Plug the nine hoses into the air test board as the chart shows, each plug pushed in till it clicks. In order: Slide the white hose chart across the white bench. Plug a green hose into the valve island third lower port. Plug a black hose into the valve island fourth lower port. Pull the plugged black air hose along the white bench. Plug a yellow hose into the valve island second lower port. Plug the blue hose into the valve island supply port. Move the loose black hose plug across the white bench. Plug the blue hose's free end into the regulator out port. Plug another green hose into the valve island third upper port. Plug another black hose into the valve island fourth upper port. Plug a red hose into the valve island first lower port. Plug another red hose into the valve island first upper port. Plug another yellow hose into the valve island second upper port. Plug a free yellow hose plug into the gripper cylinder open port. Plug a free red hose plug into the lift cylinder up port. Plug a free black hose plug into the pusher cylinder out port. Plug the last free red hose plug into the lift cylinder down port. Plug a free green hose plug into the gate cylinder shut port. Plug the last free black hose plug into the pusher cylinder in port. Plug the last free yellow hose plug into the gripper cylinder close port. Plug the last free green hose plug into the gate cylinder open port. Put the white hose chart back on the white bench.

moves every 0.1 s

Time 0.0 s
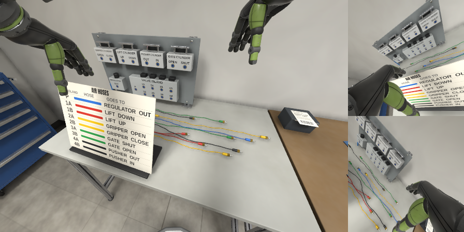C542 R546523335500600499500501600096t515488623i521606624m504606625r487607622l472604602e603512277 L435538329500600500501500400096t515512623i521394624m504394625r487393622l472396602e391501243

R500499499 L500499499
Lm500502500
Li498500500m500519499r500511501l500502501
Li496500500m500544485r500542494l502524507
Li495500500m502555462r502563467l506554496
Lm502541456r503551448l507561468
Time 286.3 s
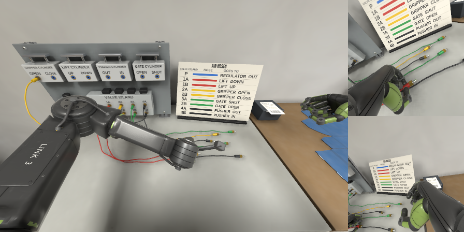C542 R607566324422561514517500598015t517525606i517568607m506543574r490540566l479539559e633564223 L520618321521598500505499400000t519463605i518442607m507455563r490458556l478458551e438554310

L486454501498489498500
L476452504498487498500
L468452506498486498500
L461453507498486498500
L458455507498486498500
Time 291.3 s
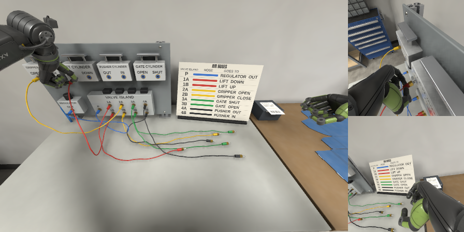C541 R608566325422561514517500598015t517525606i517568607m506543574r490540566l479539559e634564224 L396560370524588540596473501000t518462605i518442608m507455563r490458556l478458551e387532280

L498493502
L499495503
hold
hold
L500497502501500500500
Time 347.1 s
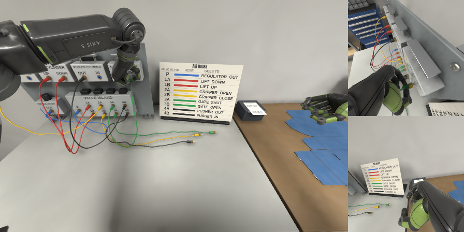C541 R608566325422561514517500598015t517525606i517568607m506543574r490540566l479539559e633564224 L459559371525588541596472501000t518465605i519444608m507455562r490457556l478458551e420518296

hold
Li505521484
hold
hold
hold
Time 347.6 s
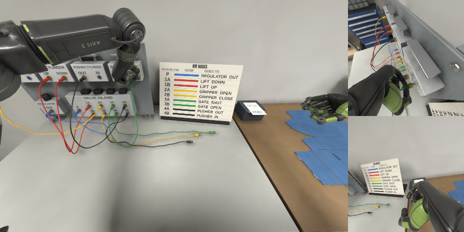C541 R608566325422561514517500598015t517525606i517568607m506543574r490540566l479539559e633564224 L459559371525588541596472501000t517465606i519444608m507455562r490457556l478458551e420518296

L500498505
L501497508
L501497508
L501497510
L502497512
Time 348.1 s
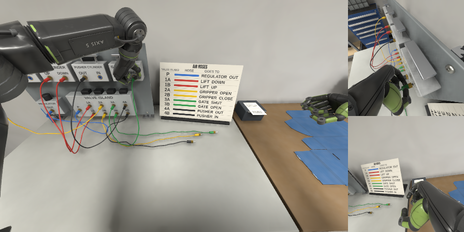C541 R608566325422561514517500598015t517525606i517568607m506543574r490540566l479539559e634564225 L460558373525588541596473501000t516464605i518444608m507455562r490457556l478458551e422519298

L503498513
hold
L502498508
hold
hold
hold
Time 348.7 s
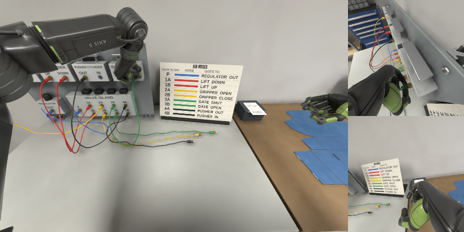C541 R608566325422561514517500598015t517525606i517568607m506543574r490540566l479539559e634564225 L460558375524588541596473501000t516464605i518443608m507455562r490457556l478458551e424519299

L501498505
L500499502
L500499499
L499499497
L499499497
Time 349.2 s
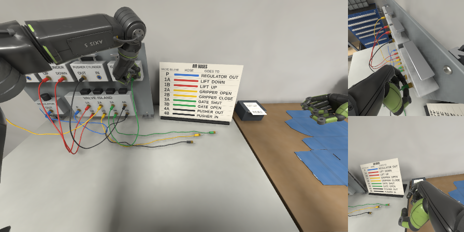C542 R608566325422561514517500599015t517525606i517568607m506543574r490540566l479539559e633564224 L459558373525587542596472501000t517464605i519444608m507455562r490457556l478458551e421519297

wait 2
Lt502485492i503516490
Lt500495497i501506497
Lt500501500i500499500
Lt500504501i499497500
Lt500505501i499496499
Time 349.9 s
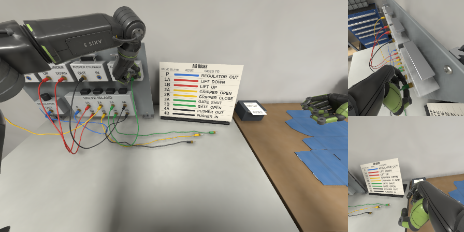C542 R608566324422561514517500598015t517525606i517568607m506543574r490540566l479539559e633564223 L459558373525587541596472500004t517467606i518441609m507455562r490457556l478458551e421519297

Lt499511501i498488499m500501505r500502504l500501504
Lt500507501i499489499m500501506r500501504l500501503
Lt500504500i499494500m500499507r500502507l501502506
Lm499500506l500501503
L498496498i500501500m499500505r500500503l500500503
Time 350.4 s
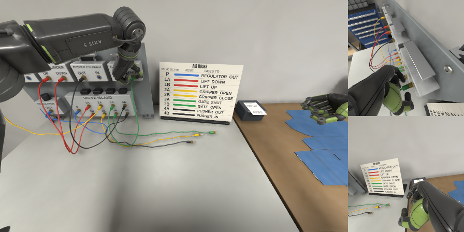C542 R607566324422561514517500598015t517525606i517568607m506543574r490540566l479539559e633564223 L459558373525587542596472500016t517475607i517431608m506456571r490460563l478461557e421519297

L497492496500501500500m500501504r500500502l500500502
L496485488500504500500r500500502
L497479480500508501500
L504476471500514502500r500500502l501500501
L514478466500518503500
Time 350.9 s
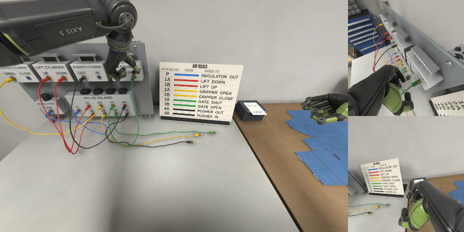C542 R607566324422561514517500599015t517525606i517568607m506543574r490540566l479539559e633564223 L460549363529588537595474485016t517475607i517431608m507457574r490460566l479461559e415515292

L529482469500520504500
L542489475500522504500
L550497480501523504500e516491501
L551505484501523503500e518494504
L544519487501523503500
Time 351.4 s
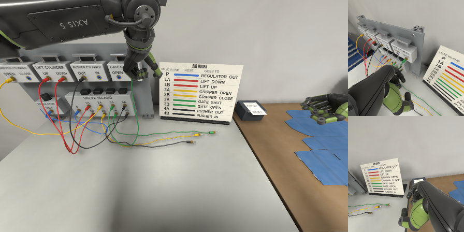C542 R607566325422561514517500599015t517525606i517568607m506543574r490540566l479539559e633564224 L485548351536590525583482447016t517475607i517431608m507457574r490459566l479461559e420510290

L537532489502522503500
L530544491502522502500
L526552492502523502500
L525555492503523502500
L525555492503522502500
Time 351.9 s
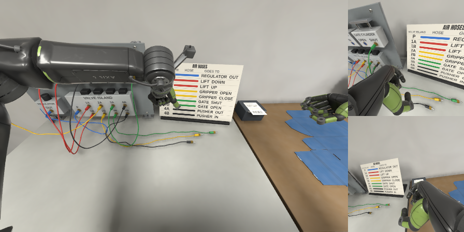C542 R607566325422561514517500598015t517525606i517568607m506543574r490540566l479539559e633564224 L502574345539591512553489416016t517475607i517431608m507457574r490459566l479461559e422520298

L525555492503522502500
L525554493503522501500e508526514
L523553493504523501500
L521552494504523501500
L516548495504522501500
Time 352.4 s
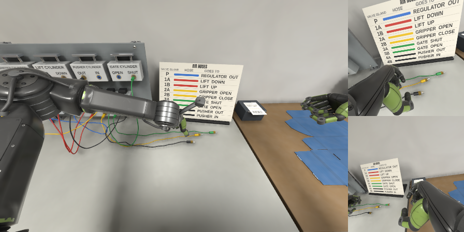C542 R607566324422561514517500598015t517525606i517568607m506543574r490540566l479539559e633564224 L515604341538592500513495401016t517475607i517431608m507457574r490459566l479461559e426535305

L510542497504521501500
L504533499504519500500
L499524501503515500500
L497513501502508500500
hold
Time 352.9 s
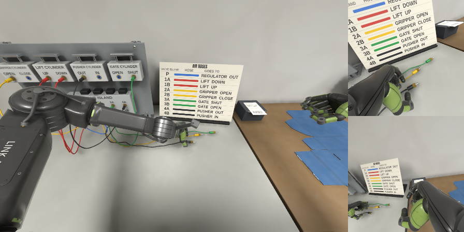C542 R607566324422561514517500599015t517525606i517568607m506543574r490540566l479539559e633564223 L517618340537593495486500401016t517475607i517431608m507457574r490459566l479461559e424546307

hold
hold
L500500500
L501502501500498500500
L501503501500497499500
L501503501500497499500
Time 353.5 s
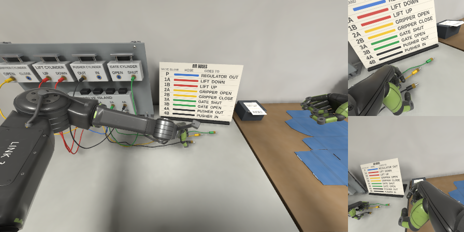C542 R607566324422561514517500598015t517525606i517568607m506543574r490540566l479539559e633564224 L517619341538593496489500401016t517475607i517431608m507457574r490459566l479461559e425547307

L501503501500497500500
L502503501500497500500
L501504501500497500500
L501504501
L501504500501498500500
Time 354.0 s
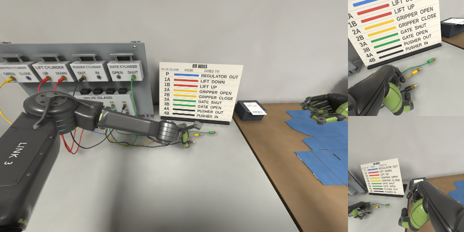C542 R607566324422561514517500598015t517525606i517568607m506543574r490540566l479539559e633564224 L519622342538593497494500400016t517475607i517431608m507457574r490459566l479461559e427550308

L500504500
L499504499
L499504499
L499504499
L499504499
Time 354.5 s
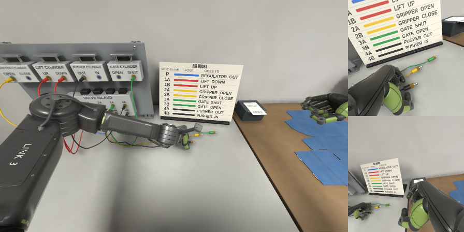C542 R607566324422561514517500598015t517525606i517568607m506543574r490540566l479539559e633564224 L519625342538593498495500400016t517475607i517431608m507457574r490459566l479461559e428552309

L499504499
L499504500
L499504500
L499504499
L499504498e504500501
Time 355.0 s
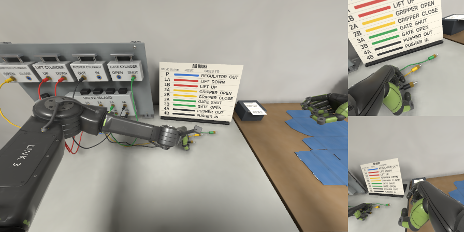C542 R607566325422561514517500598015t517525606i517568607m506543574r490540566l479539559e633564224 L519627342538593498495500400016t517475606i517432608m507457574r490459566l479461559e428554309

L499499499e500500500
Lt500500501
Li500501500
hold
hold
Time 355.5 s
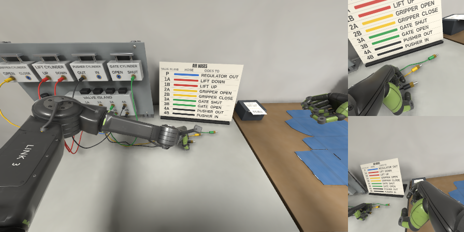C542 R607566325422561514517500598015t517525606i517568607m506543574r490540566l479539559e633564224 L519626342538593498495500400015t517474607i517432608m507457574r490459566l479461559e428553309

hold
Lt500495500i501505500
hold
Li501505500
Lt500498500i500505500
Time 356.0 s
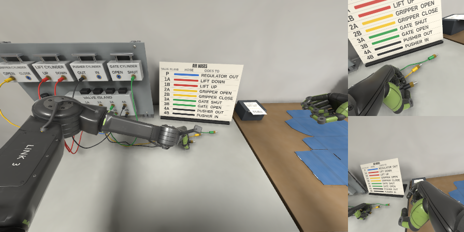C542 R607566325422561514517500598015t517525606i517568607m506543574r490540566l479539559e633564224 L519626342538593498495500400008t518470607i518437608m507457574r490459566l479461559e428553309

Lt500498500i500505500
Lt500498500i500505500
Lt500497500i501505500
Lt500497500i501505500
Li500501500
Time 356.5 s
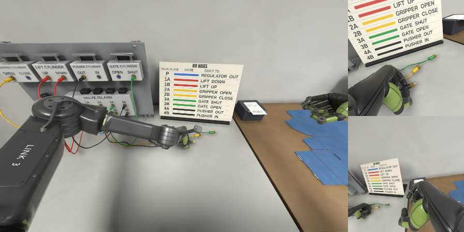C542 R607566324422561514517500598015t517525606i517568607m506543574r490540566l479539559e633564224 L519626342538593498495500400002t518467607i519443609m507457574r490459566l479461559e428553309

Lt500493497i501507496m500500499r500500499
Lt502484491i503516490m500500497r500500497l500500498
Lt503477485i505522484
Lm500500497r500500497l500500497
Li505521484m500500497r500500497
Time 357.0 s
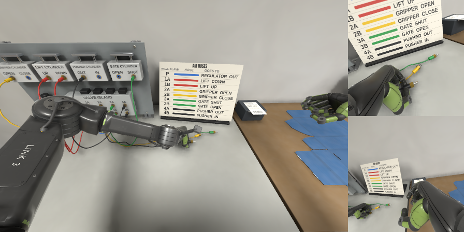C542 R607566324422561514517500598015t517525606i517568607m506543574r490540566l479539559e633564224 L519626342538593498495500400000t518464606i519444608m507456571r490459563l479460557e428553309

L499498498i505521485m500500497l501499498
L499496498t502483490i504518489m500500497r500500497l501499498
L499491499t502487493i503514492m500500497l500499498
L499480500499497499500t501490495i502512494m500500497r499500497l500500498
L497470497497494499500m500500497l500500498
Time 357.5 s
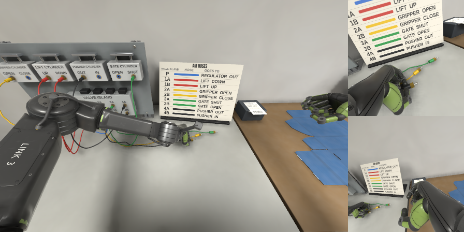C542 R607566324422561514517500598015t517525606i517568607m506543574r490540566l479539559e633564224 L519621342538592498498499400000t517465607i522444609m507456566r490460559l479459553e428551308

L493463492491492500500t501489494i501512493m500500497r500499497l500500498
L486461484485489500500t502488493m500499498r500499498
L477465474483487500500t503485491i498513491l500499499
L469472465483487501500t504483489i500516489m500499499r500499499l500499499
L464476459482487502500t504481488i502518487e474478485
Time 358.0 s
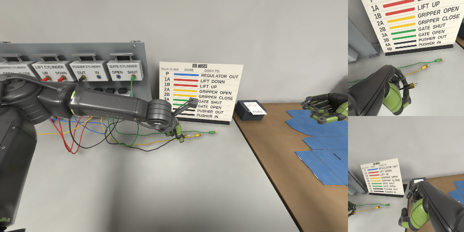C542 R607566324422561514517500599015t517525606i517568607m506543574r490540566l479539559e633564224 L507603329540590482520472406000t516465606i519445608m507455563r490458556l478458551e420537304

L462479456482487503500t504479486i504520485r500499499e473479483
L462480456484488503500t504477485i504522483r499499499
L460481459486488504500i505522483
L456481465488487505500
L451483473491487505500
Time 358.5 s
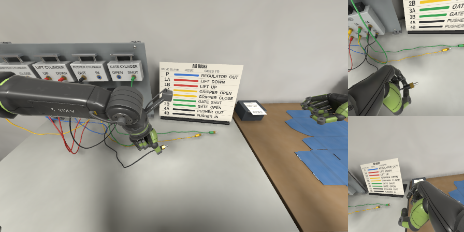C542 R607566325422561514517500599015t517525606i517568607m506543574r490540566l479539559e633564224 L485593308540586470544453424000t516465606i519445608m507455563r490457556l478458551e403529293

L446484484495488505500
L442485492498488506500e462497463
L440485495499488506500
L440485497499488506500
L441485500499487506500
